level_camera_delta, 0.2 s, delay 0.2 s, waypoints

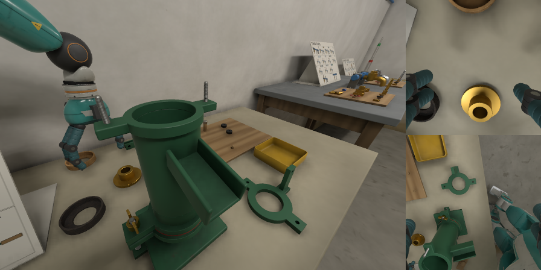R 197 -75 164, -1 100 0, 48 1 -88, 126, tips 0 -75 146, 12 74 147, -12 74 147. L -274 237 316, -1 100 -10, 47 9 88, 90, tips 0 54 146, 12 -53 147, -12 -53 147. Base. Head 0 30. Camera 310, 0 50 87, 100 0 0

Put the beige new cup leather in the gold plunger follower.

R500500500t500501500i500500500m500500500 L484500506502465503501t500500500i500500500m500500500 B500500500
